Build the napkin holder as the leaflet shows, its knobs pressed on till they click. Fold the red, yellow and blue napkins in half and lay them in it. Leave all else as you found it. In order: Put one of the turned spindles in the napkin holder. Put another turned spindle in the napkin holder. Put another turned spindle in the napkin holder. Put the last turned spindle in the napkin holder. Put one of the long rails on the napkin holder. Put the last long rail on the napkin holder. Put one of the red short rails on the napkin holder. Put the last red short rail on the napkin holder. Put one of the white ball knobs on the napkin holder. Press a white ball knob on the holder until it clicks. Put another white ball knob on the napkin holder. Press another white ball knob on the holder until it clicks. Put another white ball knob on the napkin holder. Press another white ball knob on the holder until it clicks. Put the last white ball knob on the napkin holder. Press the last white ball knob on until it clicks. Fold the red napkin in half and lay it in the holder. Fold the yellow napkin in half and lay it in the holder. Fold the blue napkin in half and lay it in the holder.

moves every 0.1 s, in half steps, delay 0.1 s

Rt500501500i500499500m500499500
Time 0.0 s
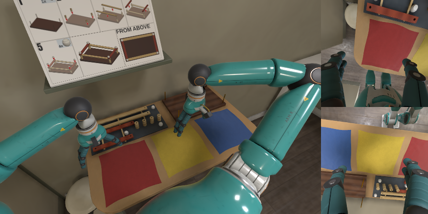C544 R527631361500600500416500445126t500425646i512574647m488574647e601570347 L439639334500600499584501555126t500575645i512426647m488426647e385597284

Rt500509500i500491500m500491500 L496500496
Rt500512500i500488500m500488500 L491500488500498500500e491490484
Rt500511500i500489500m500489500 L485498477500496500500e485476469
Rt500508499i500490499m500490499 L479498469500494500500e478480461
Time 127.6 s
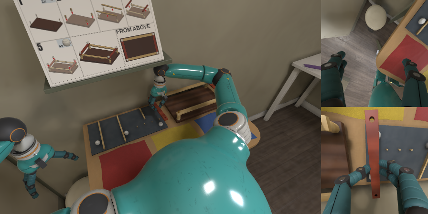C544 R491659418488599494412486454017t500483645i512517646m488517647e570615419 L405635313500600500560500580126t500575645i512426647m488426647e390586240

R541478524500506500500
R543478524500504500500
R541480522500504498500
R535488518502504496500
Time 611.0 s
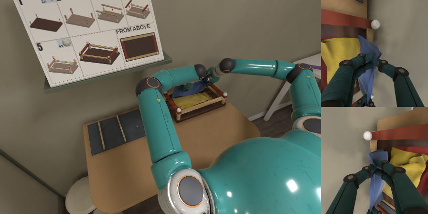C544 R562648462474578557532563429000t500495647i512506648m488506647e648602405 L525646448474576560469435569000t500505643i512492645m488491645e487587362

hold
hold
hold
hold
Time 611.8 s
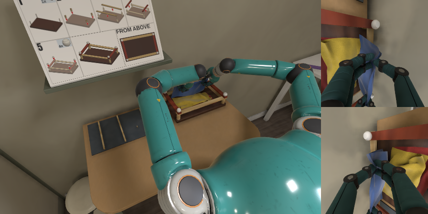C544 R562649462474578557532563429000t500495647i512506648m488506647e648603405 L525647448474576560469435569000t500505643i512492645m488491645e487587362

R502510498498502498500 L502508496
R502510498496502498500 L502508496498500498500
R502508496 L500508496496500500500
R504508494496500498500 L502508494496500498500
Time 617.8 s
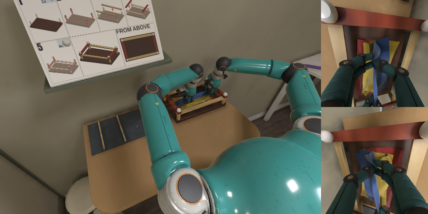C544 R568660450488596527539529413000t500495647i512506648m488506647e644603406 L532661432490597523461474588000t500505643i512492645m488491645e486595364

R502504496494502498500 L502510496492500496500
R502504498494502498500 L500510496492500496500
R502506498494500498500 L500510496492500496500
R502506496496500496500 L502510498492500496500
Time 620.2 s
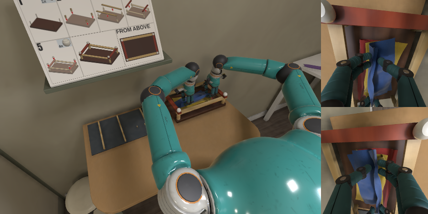C544 R568662449494599513540515410015t500483645i512515647m488515647e639604408 L532664432495599512460487591014t500517645i512485646m488485647e489599366

hold
hold
hold
R500496500 L502496498
R502492498 L502490496502500500500
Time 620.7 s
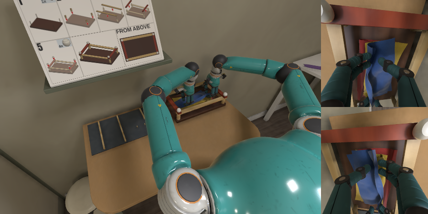C544 R568662449494599513540514410016t500483645i512516646m488515647e639604408 L532664432495599511460488591015t500517645i512485647m488484647e490599366

R502490496 L502488496
R502492496502500500500 L502490496502500502500
R502492496 L502490496504500502500
R502492496502500502500 L502490496
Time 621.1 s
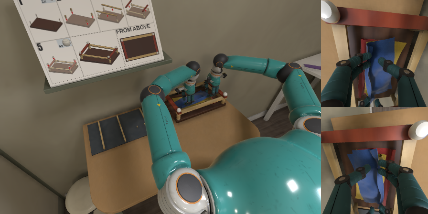C544 R569660448494599514540515410016t500483645i512516646m488515647e640603407 L533661431494599514460485591015t500517645i512485647m488484647e488597365

R502490494 L502490494502500502500
R502492494502500500500 L504490492502498502500
R502490494504500500500 L504490492
R504490492504500502500 L502490494504500500500
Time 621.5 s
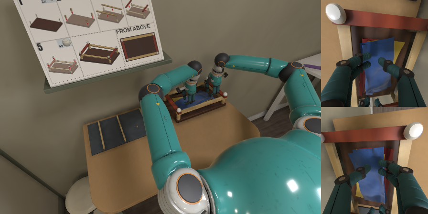C544 R569658447493599516540517410016t500483645i512516646m488515647e641602407 L533659430493599515460483590015t500517645i512485647m488484647e488595365

R504490492 L504488494
R502492492502500502500 L504488494502500502500
L502494496
hold
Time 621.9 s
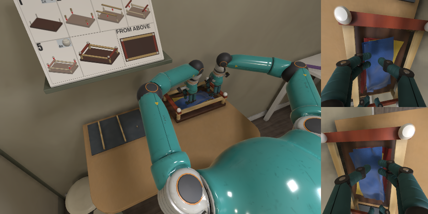C544 R570656445492598518540519410016t500483645i512516646m488515647e643601406 L534657429492598517460481590015t500517645i512485647m488484647e487594364

hold
hold
R502496496t500496500i500505500m500505500 L502496496502500500500t500504500i500495500m500496500
R504490494502500500500t500488500i500513500m500513500 L504490492t500513500i500487500m500487500
R504486490504500502500t500480500i500521500m500521500 L504484490504500502500t500521500i500479500m500479500
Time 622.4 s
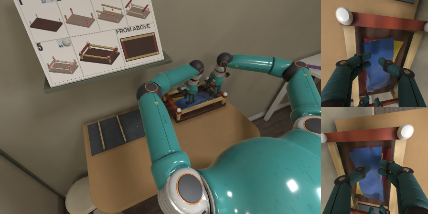C544 R570655445492598518540520410023t500479645i512520647m488519647e644600406 L534656428492598518460480589023t500521645i512481647m488481647e486593364

R506484488504500502500t500475500i500526500m500526500 L506484488504500502500t500526500i500474500m500474500
R508484488504500502500t500472500i500528500m500528500 L506484486504500502500t500527500i500472500m500472500
R508484486504500502500t500472500i500528500m500529500 L506482486504500502500t500528500i500471500m500472500
R508484484t500472500i500527500m500529500 L506484484t500528500i500473500m500473500
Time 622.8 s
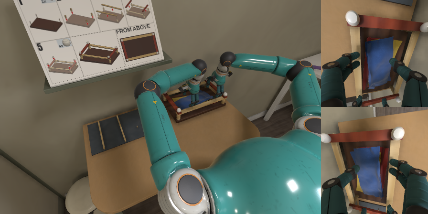C544 R571652442491597521540523411077t500452646i512547647m488546647e647599405 L535653425491597521460477589077t500548646i512454647m488453647e485591363

R510484484t500478500i500520500m500523499 L506484482t500522500i500480500m500480500
R512484482500500500500t500486499i500514499 L507484480t500514499i500486499m500486499
R513484480t500493499i500507499 L507484478m500493499
R513486480 L507486476
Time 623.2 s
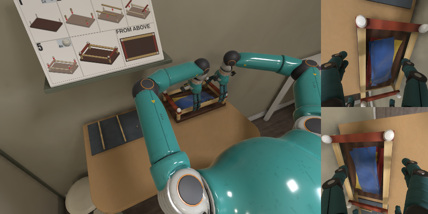C544 R574648438490597522539524411126t500426646i512572647m488573647e650597403 L536649421490597522460476589126t500574646i512428647m488428647e484588362

R513486478t500499500 L507486474i500499500
R515486478 L507486474500500500500
R515486478e518484488 L507486476e496482492
R515486480 L507486476e498480492
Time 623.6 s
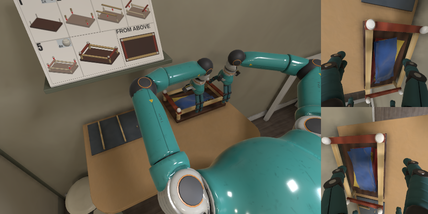C544 R577645434490597522539524411126t500424646i512574646m488574646e654596401 L538646416490597522460476589126t500575645i512426647m488427647e482585360

R513486480 L507486474
R513488478 L507486474
R515488478 L507486474
R517488478 L507488474
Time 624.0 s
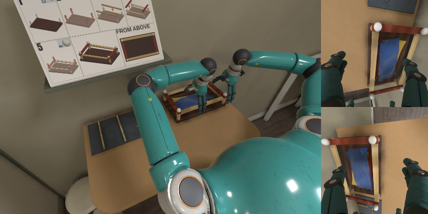C544 R581642428490597522539524411126t500425646i512574646m488574646e659593397 L540643410490597522460476589126t500575645i512426647m488427647e481581358

R515490476498500500500 L507490474498500500500
R513490476 L507492472496500498500
R513492476498500500500 L507492472
R515492476496500498500 L507490474
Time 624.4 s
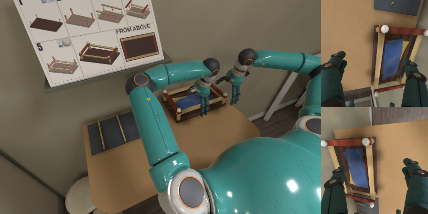C544 R584640424490597522539524411126t500425646i512574646m488574646e661592395 L541641404491597521460477589126t500575645i512426647m488427647e480579357

R515492476 L507490474498500500500
R515492478 L507492472
R515492478498500500500 L507492472496500498500
R515492476 L507492472
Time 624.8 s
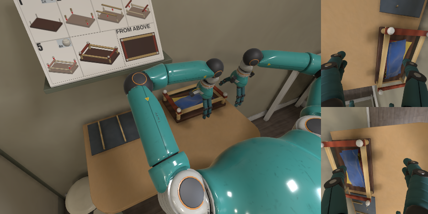C544 R588639418491598520540522411126t500425646i512574646m488574646e666590392 L543639398492598519460479589126t500575645i512426647m488427647e479577356

R515492476496500498500 L507492472
R515492476 L507490472498500500500
R515490478 L507490474
R515492476498500500500 L507492474496500498500
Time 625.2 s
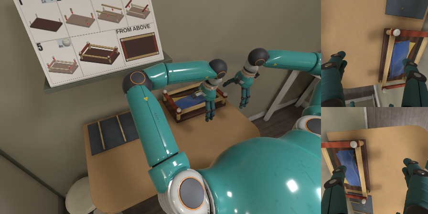C544 R591637413492598518540520410126t500425646i512574646m488574646e669589389 L544637392492598518460480589126t500575645i512426647m488427647e479575355

R515492476 L507492472
R513492478496500498500 L505492474
R513494480 L505492478498500500500
R510496484 L504494484
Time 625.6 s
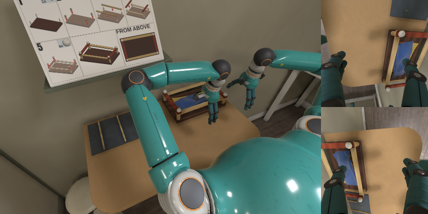C544 R594635408493598517540518410126t500425646i512574646m488574646e671589387 L546635387493598517460481590126t500575645i512426647m488427647e478574354

R508496488 L504496486
hold
hold
hold
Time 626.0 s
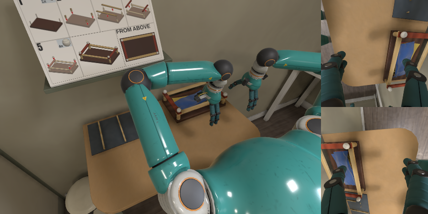C544 R595635406493598516540518410126t500425646i512574646m488574646e673588385 L546635384493598516460482590126t500575645i512426647m488427647e478573354

hold
hold
hold
hold
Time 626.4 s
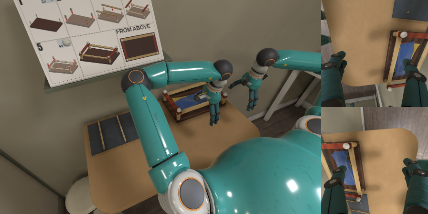C544 R595635406493598516540518410126t500425646i512574646m488574646e672588385 L546635384493598516460482590126t500575645i512426647m488427647e478573354

hold
hold
hold
hold
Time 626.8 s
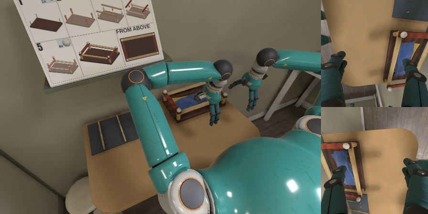C544 R595635406493598516540518410126t500425646i512574646m488574646e672588385 L546635385493598516460482590126t500575645i512426647m488427647e478573354

done
